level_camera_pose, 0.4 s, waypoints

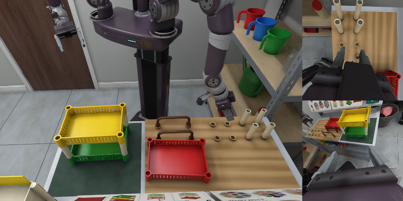R -405 478 865, 39 59 -71, -91 10 -41, 94. L 332 650 558, 50 86 -8, -18 1 -98, 46. Base. Camera 803, -2 71 71, 100 3 0
R399620466539559429409510459094 L583663389550586492482501402046 B500500500

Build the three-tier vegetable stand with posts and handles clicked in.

L608667402551586498495500400046
